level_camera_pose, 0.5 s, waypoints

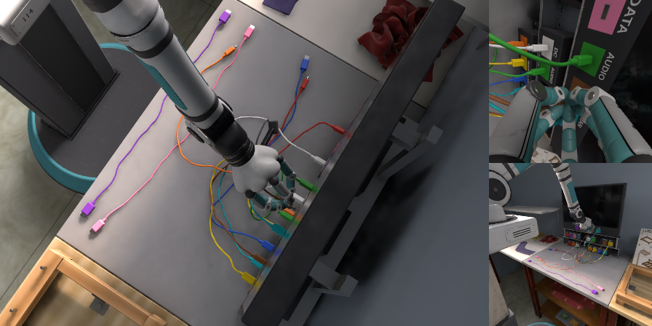R 88 1037 157, 58 67 -47, 4 -60 -80, 4, tips 0 -17 145, 5 -7 143, 5 4 144, -6 4 144, -16 -2 145. Base. Camera 1274, 1 98 22, 100 -1 0
R522759289558567453504440420004t500500500i500500500m500500500r500500500l500500500 B500500500

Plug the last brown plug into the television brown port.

R525759288557567453505440420001t500513493i488509490m489488489r511489489l520497489
